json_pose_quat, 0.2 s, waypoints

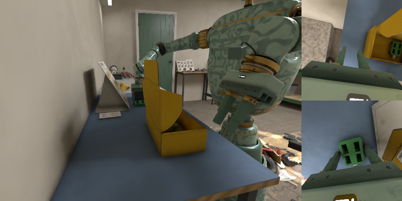R 468 -347 16, 3 8 -100, 96 -29 0, 76. L 502 277 134, 45 -11 -89, -23 -97 0, 34. Base. Camera 793 490 278, -41 -87 -27, -90 43 -1
{"right": {"position": [0.468, -0.347, 0.016], "rotation": [0.025, -0.802, -0.596, -0.035], "gripper": 0.076}, "left": {"position": [0.502, 0.277, 0.134], "rotation": [0.028, 0.965, -0.113, 0.235], "gripper": 0.034}, "base": [0.000, 0.000, 0.000]}

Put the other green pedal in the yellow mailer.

{"right": {"position": [0.468, -0.347, 0.017], "gripper": 0.053}}
